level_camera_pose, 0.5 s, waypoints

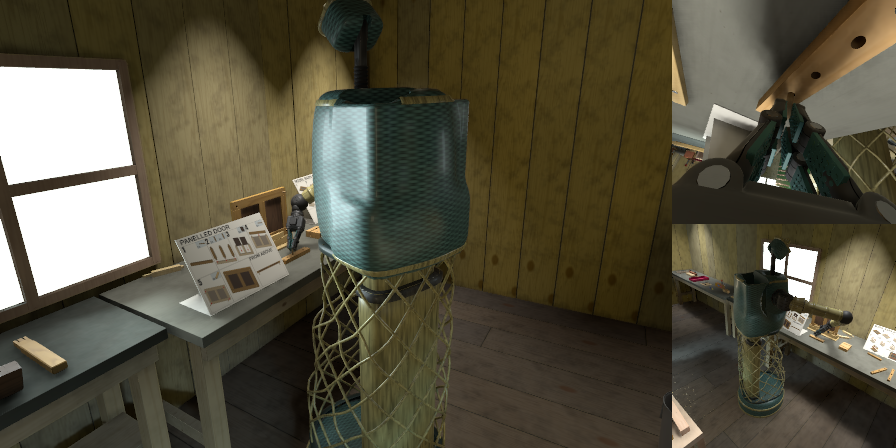R -234 674 1860, -15 77 -62, 97 0 -24, 7. Base. Camera 738, -1 29 96, 100 4 0
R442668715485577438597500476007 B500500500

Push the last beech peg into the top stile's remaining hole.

R428639708482595473597521509000
